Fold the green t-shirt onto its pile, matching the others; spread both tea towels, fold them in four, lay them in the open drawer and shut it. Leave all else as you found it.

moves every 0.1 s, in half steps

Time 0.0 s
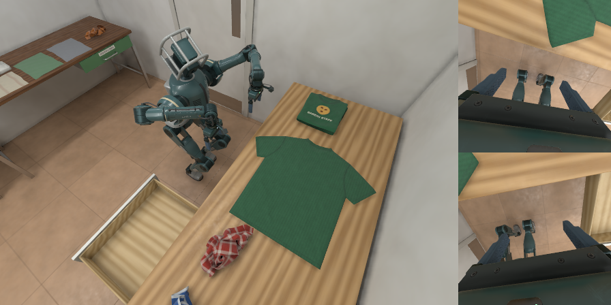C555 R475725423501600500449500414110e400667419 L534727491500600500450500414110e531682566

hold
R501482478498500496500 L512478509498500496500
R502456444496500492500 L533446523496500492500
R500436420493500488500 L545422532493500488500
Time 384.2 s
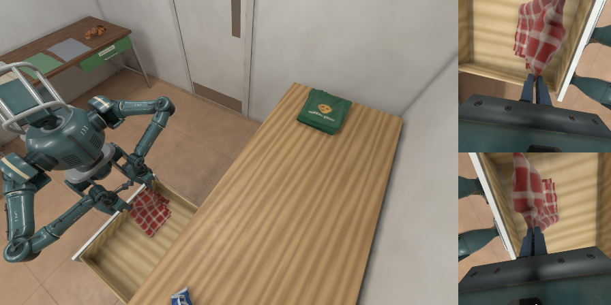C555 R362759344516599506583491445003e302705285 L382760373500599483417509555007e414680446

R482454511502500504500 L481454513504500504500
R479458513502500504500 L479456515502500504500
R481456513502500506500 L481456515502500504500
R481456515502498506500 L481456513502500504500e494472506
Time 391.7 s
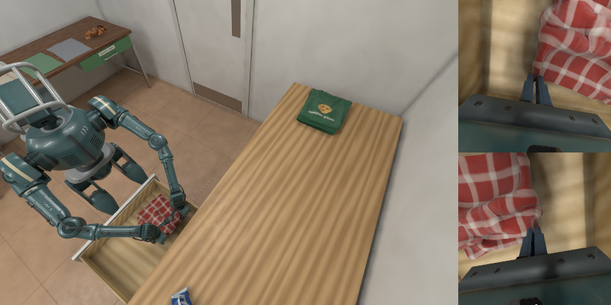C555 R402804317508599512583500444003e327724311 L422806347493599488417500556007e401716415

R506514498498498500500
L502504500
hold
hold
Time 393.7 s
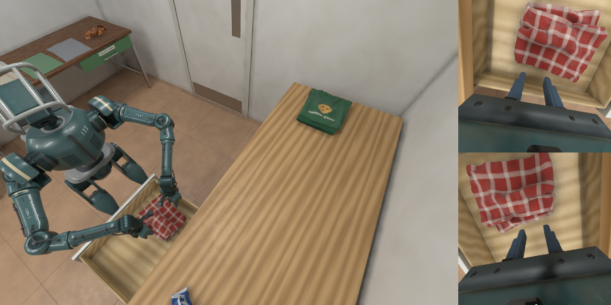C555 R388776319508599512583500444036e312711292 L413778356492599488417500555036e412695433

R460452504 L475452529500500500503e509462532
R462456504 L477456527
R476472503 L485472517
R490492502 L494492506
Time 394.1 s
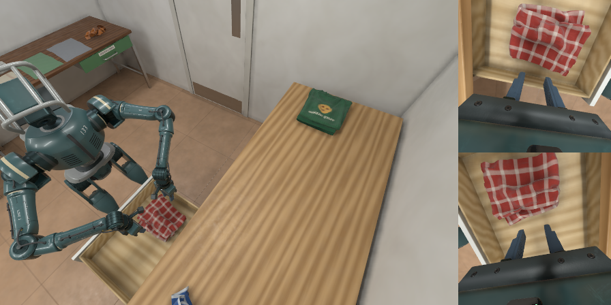C555 R381768320508599512583500444039e306707287 L409770361493599488417500555039e414688439

hold
hold
hold
hold
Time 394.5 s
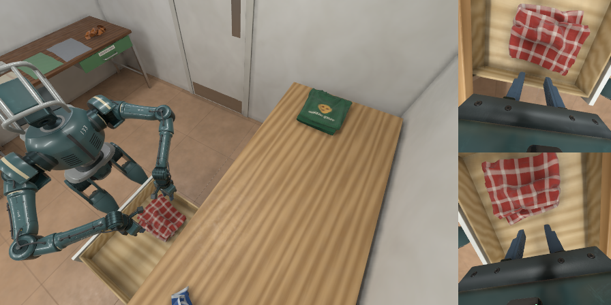C555 R380768320508599512583500444039e306707287 L409769361492599488417500555039e414688439

R492504506498514502500
R482508511498528506500
R477510513496536508500
R477510513496536508503
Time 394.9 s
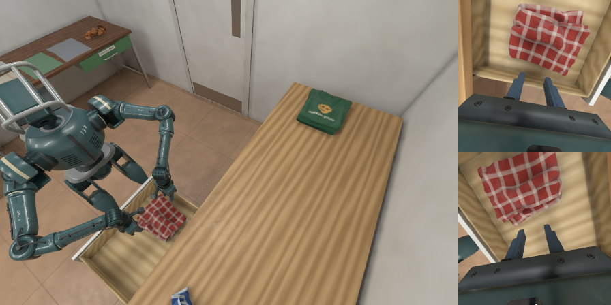C555 R377769322506599508570502429039e305707287 L409769361492599488417500555039e414689439

R479508515496536508500
R477508513496536508500
R477508513496536508500
R477510515496536508500e500500498
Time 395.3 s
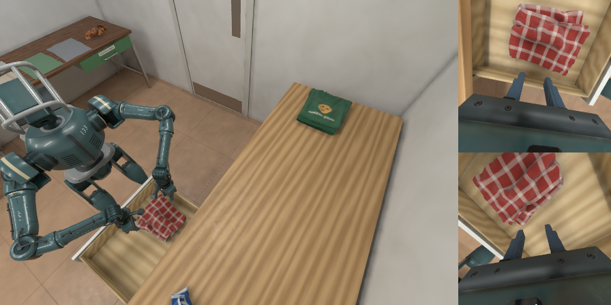C555 R372771325502600505550503413042e305709287 L409769361492599488417500555039e414689439

R479510515496536508500
R479508515496536506503
R477508513496536506500
R477510513496536508500
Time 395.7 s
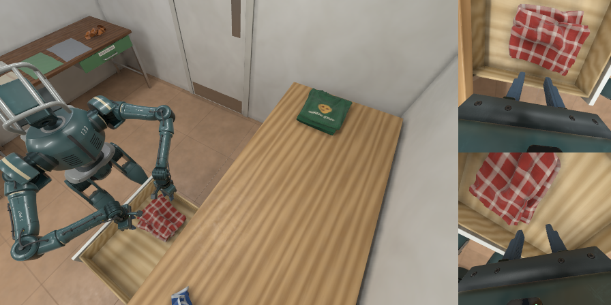C555 R367773327498600502525502403045e305709287 L409769361492599488417500555039e414689439

R477510515498536508500
R477508517498534508500
R477508515496534508500
R479510517496536508500
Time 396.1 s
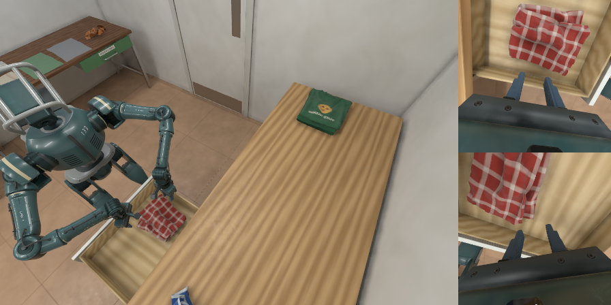C555 R363775331493600501500501400045e305712288 L409769361492599488417500555039e414689439

R481516523498536504500
R487520529500536502500
R489522532500536500500
R489524532500536500500e502516508
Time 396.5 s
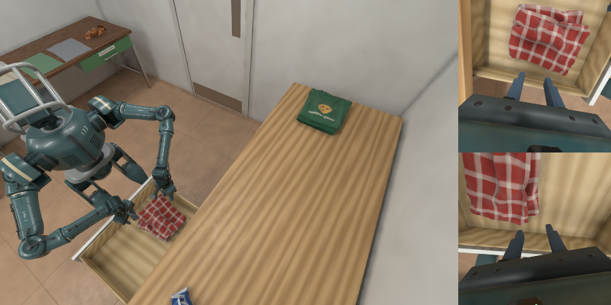C555 R360779337492600502474500403045e305715290 L409769361492599488417500555039e414689439

R489524532500536500500
R489524532500536500500
R491524532500536500500
R491526530500534500500
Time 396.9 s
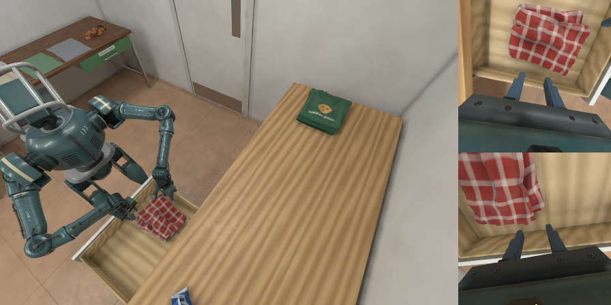C555 R357784343492600504450500413045e305720292 L409769361492599488417500555039e414689439

R495534522500522500500
R497546516
R501554512
R500552510
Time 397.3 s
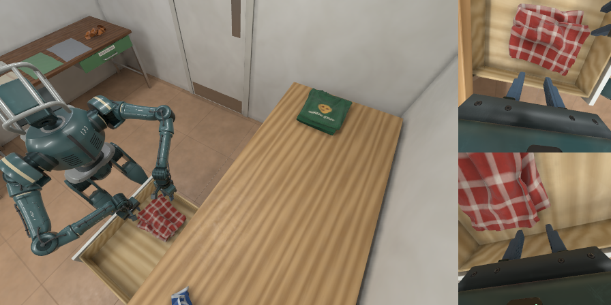C555 R357794347493600504445500417045e306725295 L409769361492599488417500555039e414689439

R498532506
hold
hold
R500500500
R500502500500500500484
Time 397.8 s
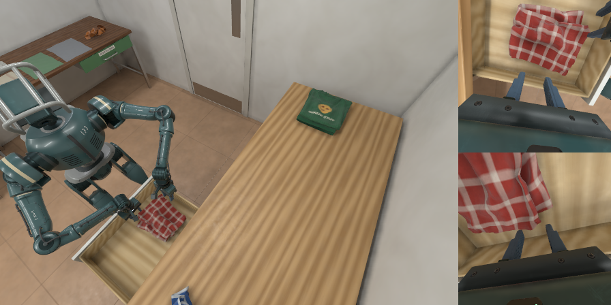C555 R357797347493600504445500417045e305727296 L409769361492599488417500555039e414689439

R498508502500500496500
R496514504498500494466
R494518504496502492500
R494518506496502492460
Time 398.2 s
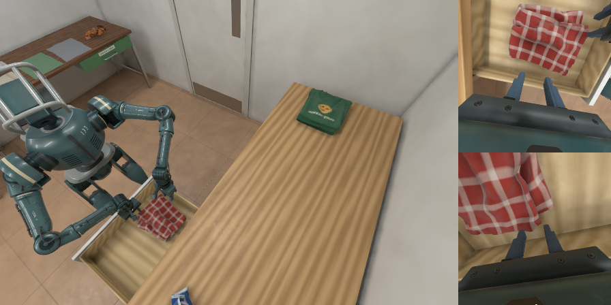C555 R356800348497600503444501417033e304728296 L409769361492599488417500555039e414689439

R496522502496500494463e498504502
R500526500
R502530500
R500532502
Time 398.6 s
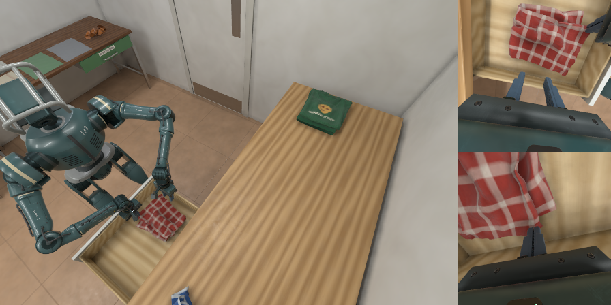C555 R356805348499600501444500417000e304730297 L409769361492599488417500555039e414689439

R500520500
hold
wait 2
R500502500
hold
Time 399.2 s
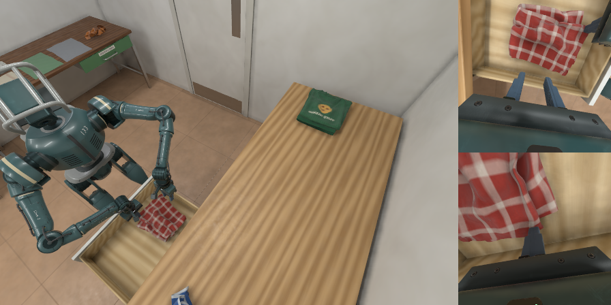C555 R356807348499600501444500417000e304731298 L409769361492599488417500555039e414689439

R500504500
R500504500
R498504500
R500504500
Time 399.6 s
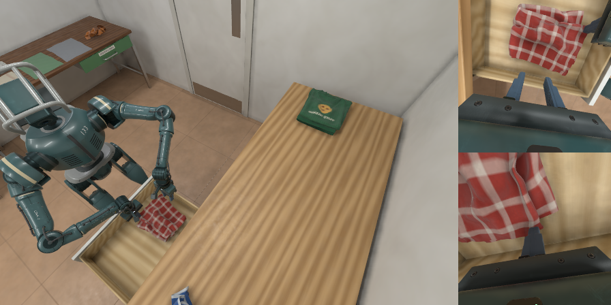C555 R355808348499600501444500417000e304731298 L409769361492599488417500555039e414689439

R500504500
R500504500
hold
R500504500
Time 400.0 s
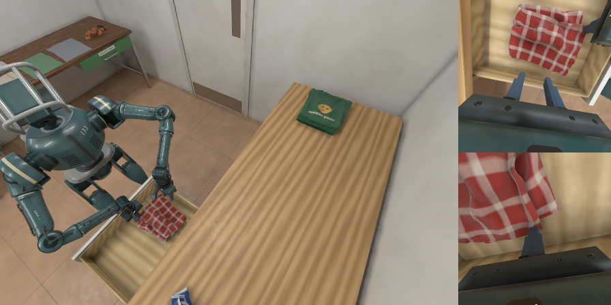C555 R355809348499600501444500417000e304732298 L409769361492599488417500555039e414689439

hold
hold
hold
R500500496
R498502492
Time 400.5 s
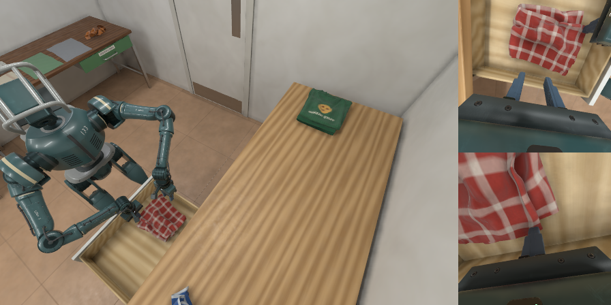C555 R355809348499600501444500417000e304732298 L409769361492599488417500555039e414689439

R495502486
R495504484
R495504484
R495504486
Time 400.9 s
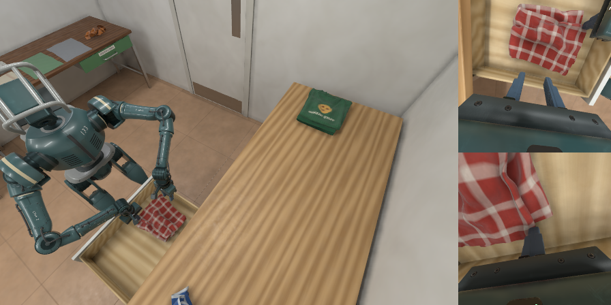C555 R354810344499600501444500417000e302731297 L409769361492599488417500555039e414689439

R495502486
R495504486
R495504486
R495504486
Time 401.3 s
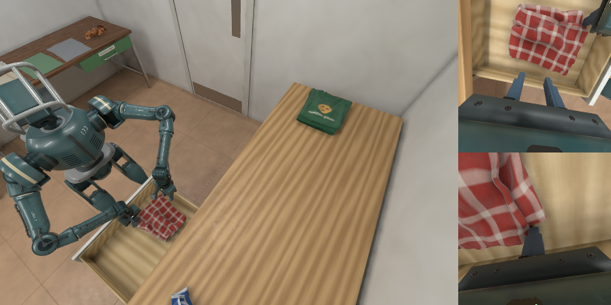C555 R354810342499600501444500417000e300731296 L409769361492599488417500555039e414689439

R495502488
R498502492
hold
hold
hold
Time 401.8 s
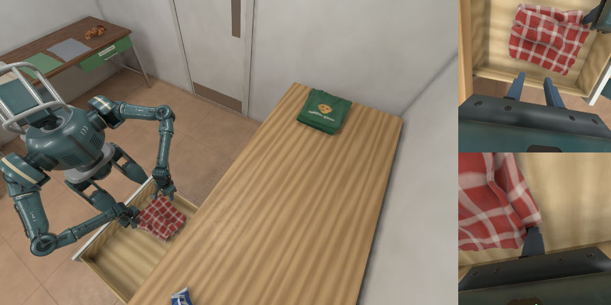C555 R353811340499600501444500417000e299731295 L409769361492599488417500555039e414689439

R500484502
R500468502
R500462502
R500464506
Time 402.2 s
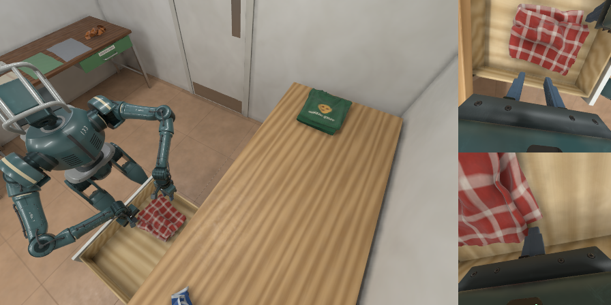C555 R353806341499600501444500417000e299729294 L409769361492599488417500555039e414689439

R505476516
R511488528
R513498533500500502500
R513502533
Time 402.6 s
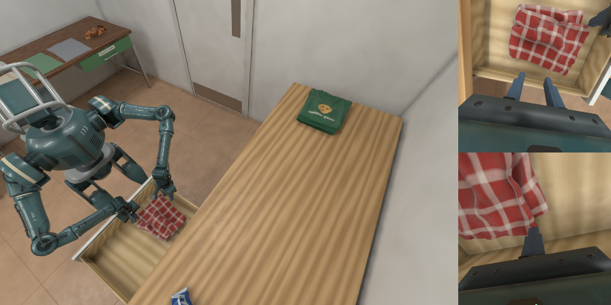C555 R355802346499600501444500417000e302729296 L409769361492599488417500555039e414689439

R507514522
R502528510
R500536500
R500534500
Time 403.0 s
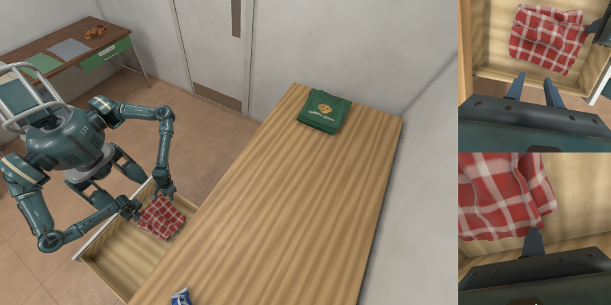C555 R356807348498600501444500417000e304732299 L409769361492599488417500555039e414689439

R500520500
hold
hold
R500502500
R500504500
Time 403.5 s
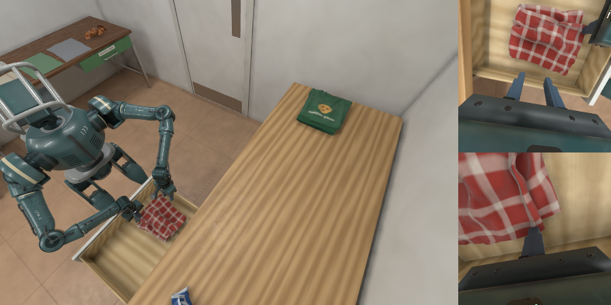C555 R356810348498600501444500417000e304733299 L409769361492599488417500555039e414689439

R500506500
R500506500
R500508500
R500508500e504498500
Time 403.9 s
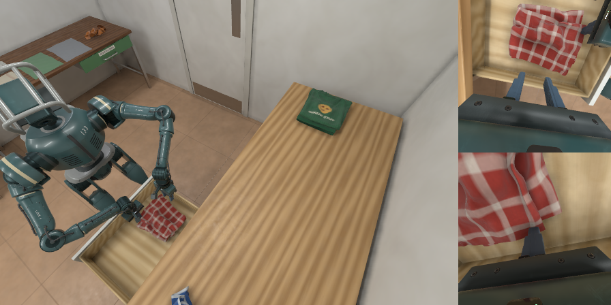C555 R356811348498600501444500417000e303734300 L409769361492599488417500555039e414689439

R500508500
R500500500
hold
hold
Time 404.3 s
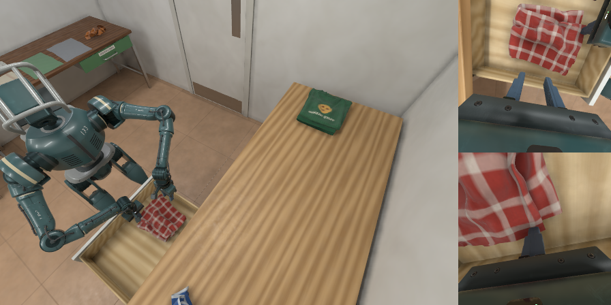C555 R356811348498600501444500417000e304733299 L409769361492599488417500555039e414689439

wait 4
R500502500
R500504498
R498504492
R495504486
R493504484
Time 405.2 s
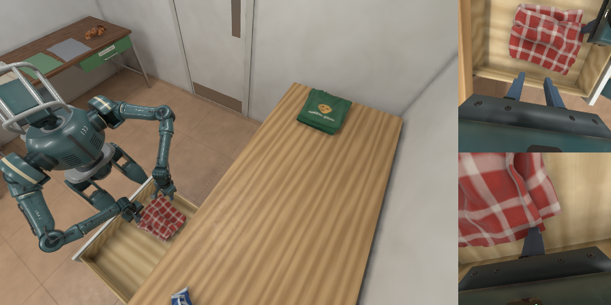C555 R356811348498600501445500417000e303733299 L409769361492599488417500555039e414689439

R493504484
R493504482
R493504482
R491504482
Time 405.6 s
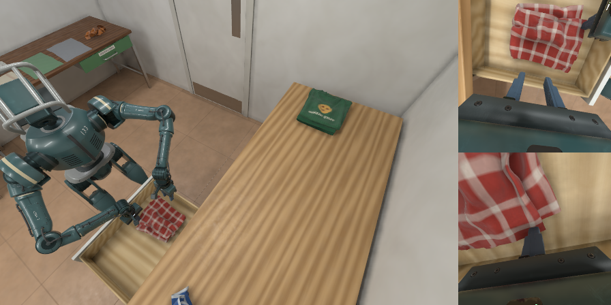C555 R355811344499600501445500417000e301732297 L409769361492599488417500555039e414689439

R491504484
R493504482
R493504484
hold
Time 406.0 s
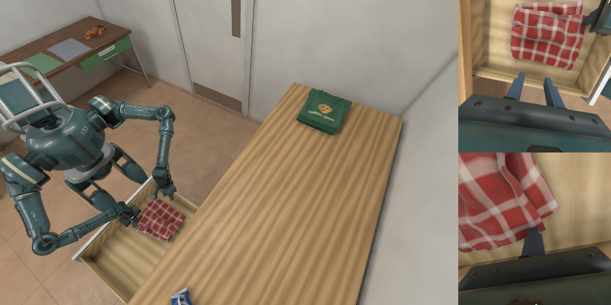C555 R353811341499600501445500417000e299731296 L409769361492599488417500555039e414689439

hold
hold
R498480494498502500510 L486512507
R498456492498502500511 L472524511
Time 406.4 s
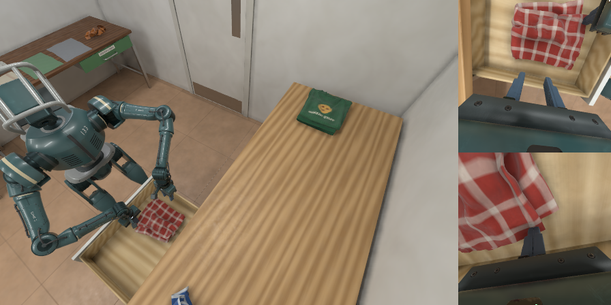C555 R353810341499600501444500417004e299731295 L408770362492599488417500555039e414689439

R500440494498500498500 L465530516
R500440494498500498504 L467528515
R497446482496500496500 L471526513502500498500
R495448468496500494503 L474524511504500498500
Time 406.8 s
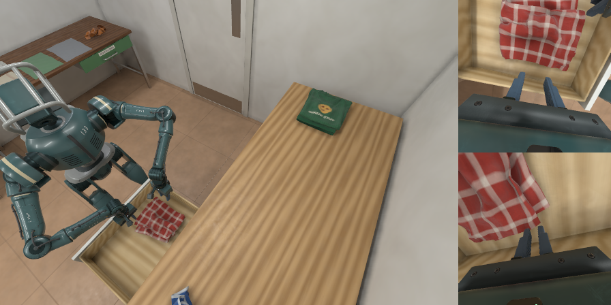C555 R353798339501600499444500417015e297726292 L401776365493599489417500555039e414691440

R490452460496500494500e473464473 L476520509506500496500
R490452460496500494504 L476520511506500496500
R492454462496500494500 L478520511506500496500
R490454462496500494504 L478520509506500498500
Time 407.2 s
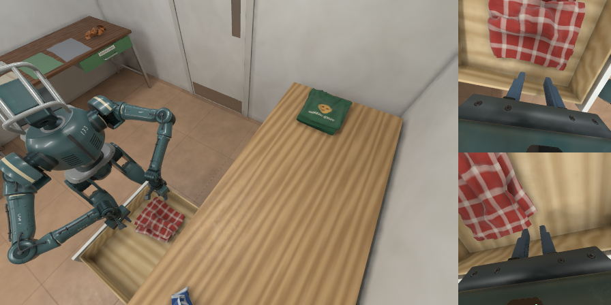C555 R351789332505600497444500417022e291719286 L397779367495600492417500555039e413692438

R490452460496500494500 L478520509506500498500
R490452460496500494503 L478520509506500496500
R492452460496500492500 L476522511506500496500e495504480
R492454462494500492504 L476520509506500496500e495502480
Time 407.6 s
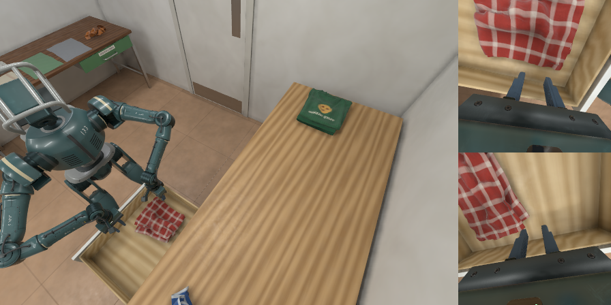C555 R349778323510599493444500417029e283713283 L391784369498600497417500555039e413694434

R490454462494500494500 L478520509506500496500e495504482
R492452462496500494500 L478522509
R496448460 L480534507502500498500
R498446460498500500504 L484544507
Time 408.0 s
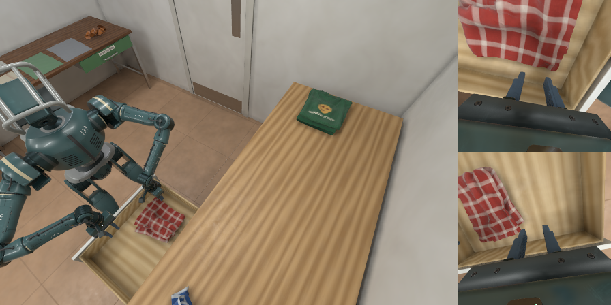C555 R348768315514599490444500417033e276707280 L387789370500600499417500555039e412696431

R502444458 L486552507
R502446460500500500500 L488552505
R502446460 L486552505
R500448462 L486550505
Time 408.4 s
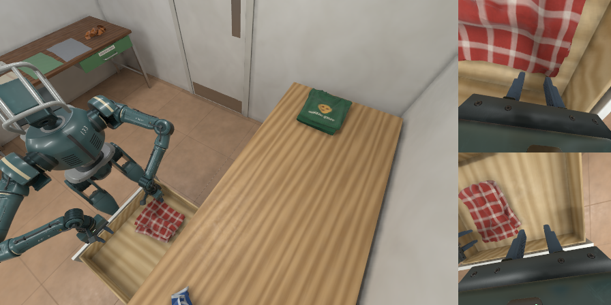C555 R348756306514598490444500417037e273701279 L384800371500600500417500555039e410703429

R501466476 L490532502e493514488
L498510500500500500500e498502494
Le500498498
L500500500
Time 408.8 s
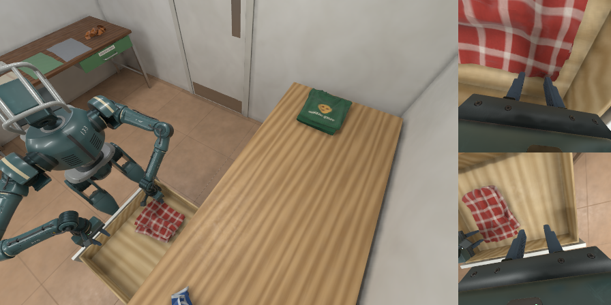C555 R348752303514598490444500417037e271699279 L383804372500600500417500555039e409705428

L500502500
L498514500
L496526498
L494534498
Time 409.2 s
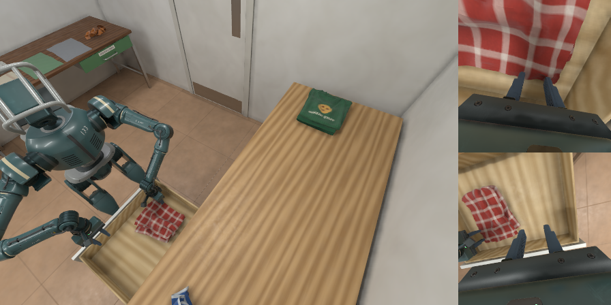C555 R348752303514598490444500417037e272700279 L382807371500600500417500555039e409707427

L496532498
L498520500
hold
hold
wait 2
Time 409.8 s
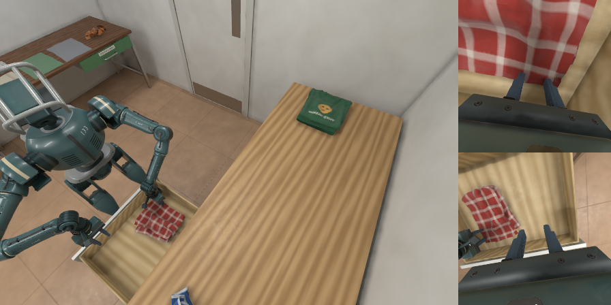C555 R348752303514598490444500417037e272700279 L382811371500600500417500555039e408710426

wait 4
L500502500
L500506500
L500508500
L500506500
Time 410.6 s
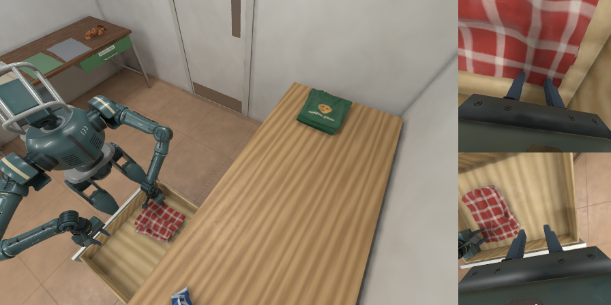C555 R348752303514598490444500417037e272700279 L382812371500600500417500555039e407711426

L500506498
L500508500
hold
L500506500
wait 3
L500506500500500500493
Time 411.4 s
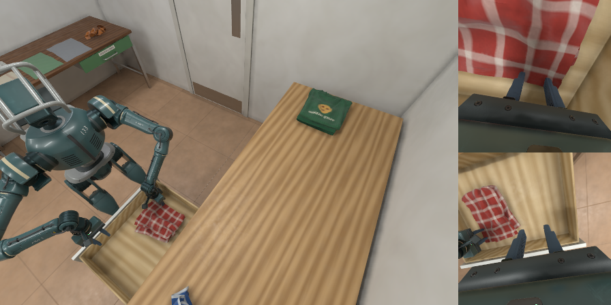C555 R348752303514598490444500417037e272700279 L382812371500600500417500555039e407711426

L502504498
L504504498500500500490
L506506498
L506506498500500500494
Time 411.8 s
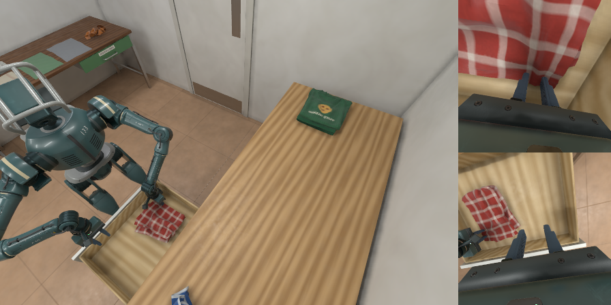C555 R348752303514598490444500417037e272700279 L383812371500600500417500555021e407711426

L506506498
L506504498500500500493
L506506496
L506506496500500500495
